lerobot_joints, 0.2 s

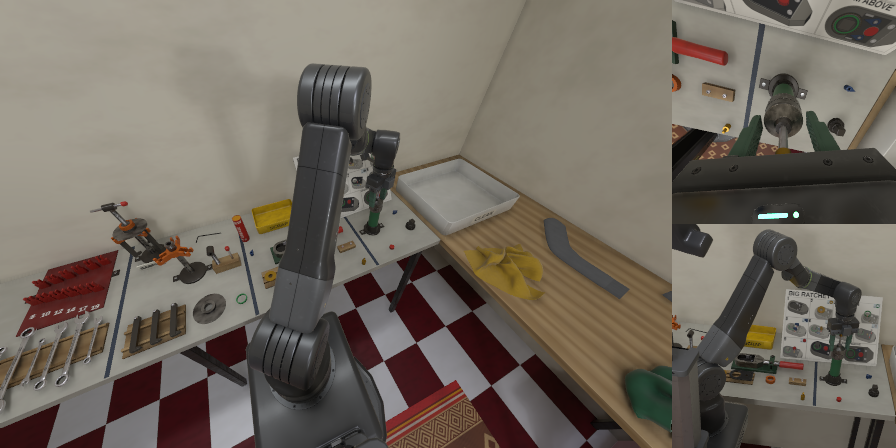R joints 40 45 71 0 64 117, 472 -417 166, 0 0 -100, 40 -92 0, 55. Torso joints 474. Camera -78 -32 719, 64 -25 -72, -36 -93 0
{"j1.pos": 39.6, "j2.pos": 44.8, "j3.pos": 70.6, "j4.pos": 0.3, "j5.pos": 64.0, "j6.pos": 116.9, "grip.pos": 50, "t1.pos": 473.6}

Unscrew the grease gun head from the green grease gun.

{"j1.pos": 39.6, "j2.pos": 44.8, "j3.pos": 70.7, "j4.pos": 0.3, "j5.pos": 63.7, "j6.pos": 116.8, "grip.pos": 33, "t1.pos": 473.5}
